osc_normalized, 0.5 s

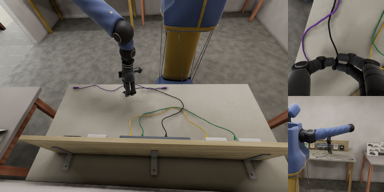R 676 -371 919, 23 -10 -97, 84 52 14, 3, tips 0 -14 158, 15 12 158, -15 12 160. Camera 1126 -166 1570, -55 -13 -83, -14 99 -6

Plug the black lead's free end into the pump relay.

[0.350, -0.353, 0.087, -0.165, -0.165, 0.488, 1.00, 0.000, 0.019, -0.018, 0.000, -0.019, -0.013, 0.000, -0.019, -0.011]
